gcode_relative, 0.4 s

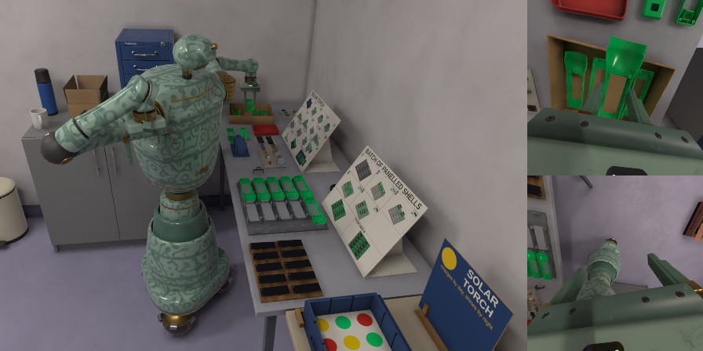R 237 -363 317, 1 0 -100, -43 -90 -1, 110. L -86 717 113, 4 -4 -100, -80 -60 0, 41. Base. Camera 1071 -1107 895, -42 75 -51, 85 52 6

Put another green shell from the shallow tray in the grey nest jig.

T2 G91 G1 X97.6 Y-68.9 Z1.6 A0.6 B0.0 C0.5 S34.3
